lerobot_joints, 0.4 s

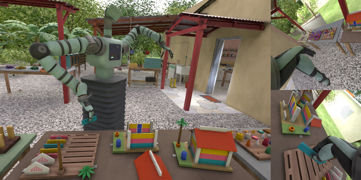R joints -38 80 -35 129 -9 -60 129, 138 -410 849, 0 -1 -100, 91 -41 0, 2, tips 12 32 105, 18 46 106, 3 48 105. L joints -12 135 11 114 117 -42 49, 433 353 1232, 0 0 -100, -100 0 0, 81, tips 13 10 103, 18 -89 104, 3 -90 105. Torso joints 367. Base. Camera 679 -1042 1280, -35 90 -27, 92 38 6
{"right_j1.pos": -38.4, "right_j2.pos": 80.1, "right_j3.pos": -34.9, "right_j4.pos": 129.3, "right_j5.pos": -9.4, "right_j6.pos": -59.6, "right_j7.pos": 129.2, "right_grip.pos": 2, "right_thumb_x.pos": 11.9, "right_thumb_y.pos": 32.2, "right_thumb_z.pos": 104.8, "right_index_x.pos": 17.9, "right_index_y.pos": 45.5, "right_index_z.pos": 106.0, "right_middle_x.pos": 3.5, "right_middle_y.pos": 47.8, "right_middle_z.pos": 104.7, "left_j1.pos": -12.0, "left_j2.pos": 134.8, "left_j3.pos": 11.4, "left_j4.pos": 114.5, "left_j5.pos": 116.8, "left_j6.pos": -42.1, "left_j7.pos": 49.2, "left_grip.pos": 100, "left_thumb_x.pos": 12.7, "left_thumb_y.pos": 10.3, "left_thumb_z.pos": 103.3, "left_index_x.pos": 17.8, "left_index_y.pos": -89.0, "left_index_z.pos": 104.3, "left_middle_x.pos": 3.5, "left_middle_y.pos": -89.5, "left_middle_z.pos": 105.2, "t1.pos": 367.0, "forward.pos": 0.0, "left.pos": 0.0, "turn_left.pos": 0.0}

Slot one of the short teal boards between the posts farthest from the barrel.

{"right_j1.pos": -17.8, "right_j2.pos": 83.2, "right_j3.pos": -40.9, "right_j4.pos": 130.1, "right_j5.pos": 5.0, "right_j6.pos": -54.0, "right_j7.pos": 109.5, "right_grip.pos": 0, "right_thumb_x.pos": 13.7, "right_thumb_y.pos": 44.6, "right_thumb_z.pos": 100.7, "right_index_x.pos": 17.0, "right_index_y.pos": 36.4, "right_index_z.pos": 102.7, "right_middle_x.pos": 3.6, "right_middle_y.pos": 44.4, "right_middle_z.pos": 103.0, "left_j1.pos": -12.1, "left_j2.pos": 134.8, "left_j3.pos": 11.4, "left_j4.pos": 114.5, "left_j5.pos": 116.7, "left_j6.pos": -42.0, "left_j7.pos": 49.3, "left_grip.pos": 100, "left_thumb_x.pos": 12.7, "left_thumb_y.pos": 10.3, "left_thumb_z.pos": 103.3, "left_index_x.pos": 17.8, "left_index_y.pos": -89.0, "left_index_z.pos": 104.3, "left_middle_x.pos": 3.5, "left_middle_y.pos": -89.5, "left_middle_z.pos": 105.2, "t1.pos": 367.6, "forward.pos": 0.0, "left.pos": 0.0, "turn_left.pos": 0.0}
